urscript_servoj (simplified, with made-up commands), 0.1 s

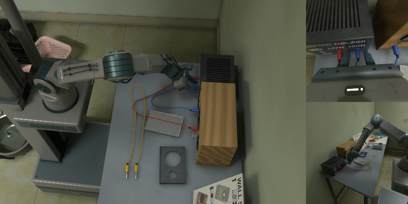R joints 15 54 44 111 -125 42 -63, 659 151 856, 67 1 -74, 2 -100 0, 42. Torso joints 519. Camera 602 -754 2252, -8 50 -86, 99 11 -3
servoj([0.2692, 0.9372, 0.7699, 1.9430, -2.1815, 0.7300, -1.1051])
rq_move(159)
set_torso([0.519])

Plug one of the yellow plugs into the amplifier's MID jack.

servoj([0.2780, 0.9065, 0.7802, 1.9743, -2.1700, 0.7313, -1.0975])
